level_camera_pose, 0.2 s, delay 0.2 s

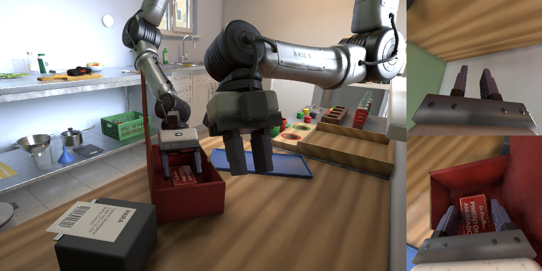R -42 282 494, 20 69 -69, -96 0 -27, 64. L 72 158 300, 15 85 -51, 96 0 27, 28. Camera 346, 1 36 93, 100 -3 0
R489570374520569431404500473064 L518539325515585449596500527028

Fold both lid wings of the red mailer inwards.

R489569374519569431404500474070
